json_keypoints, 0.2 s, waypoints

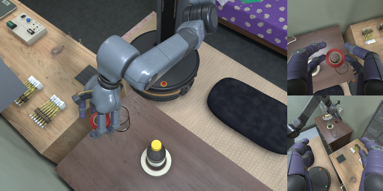R 580 -41 449, 35 73 -58, 87 -49 -9, 151, tips 22 -87 176, 22 87 176, -22 87 176, -22 -87 176. L 838 363 234, 44 -14 -89, -30 -95 0, 51, tips 22 35 176, 22 -35 176, -22 -38 176, -22 39 176. Camera 938 684 916, -34 -33 -88, -64 77 -4
{"right": {"points": [538.1, -129.4, 518.6, 505.8, 0.3, 456.5, 654.8, -82.9, 441.6], "thumb": [22.1, -87.4, 176.0], "index": [22.1, 87.2, 176.1], "middle": [-22.1, 87.2, 176.1], "ring": [-22.1, -87.2, 176.1]}, "left": {"points": [785.1, 379.7, 340.9, 827.1, 329.5, 234.3, 848.3, 397.3, 234.3], "thumb": [22.1, 34.9, 175.6], "index": [22.1, -35.3, 175.8], "middle": [-22.1, -37.8, 176.1], "ring": [-22.1, 38.9, 176.2]}}

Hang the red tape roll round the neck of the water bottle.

{"right": {"points": [538.1, -129.0, 518.9, 505.8, 0.7, 456.7, 654.8, -82.5, 441.9]}, "left": {"points": [774.3, 420.5, 367.9, 816.3, 370.2, 261.2, 837.3, 438.6, 261.2], "thumb": [22.1, 35.2, 175.7], "index": [22.1, -35.2, 175.7], "middle": [-22.1, -29.5, 174.3], "ring": [-22.1, 30.2, 175.1]}}
